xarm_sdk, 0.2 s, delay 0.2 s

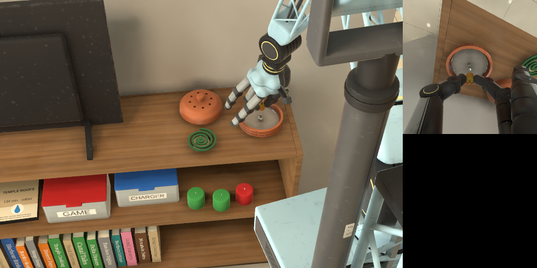R 696 0 84, 22 4 -98, -10 99 2, 12, tips 0 -19 175, 30 103 173, 0 17 178, -30 94 176. Base. Camera -493 527 1358, 65 -19 -73, -30 -95 -2
arm.set_servo_cartesian([696.3, -0.4, 83.6, 178.9, 12.7, -174.3])
arm.set_gripper_position(70)
arm.move_thumb(0.0, -19.1, 175.4)
arm.move_index(30.3, 103.1, 173.3)
arm.move_middle(0.0, 16.7, 177.7)
arm.move_ring(-30.3, 94.4, 175.8)
base.move(0.0, 0.0, 0.0)

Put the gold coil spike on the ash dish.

arm.set_servo_cartesian([696.5, -0.8, 63.9, 178.5, 14.1, -174.4])
arm.set_gripper_position(0)
arm.move_thumb(0.0, -10.5, 172.0)
arm.move_index(30.3, 108.0, 169.9)
arm.move_middle(0.0, 2.6, 172.4)
arm.move_ring(-30.3, 94.5, 175.7)
base.move(0.1, 0.0, 0.0)
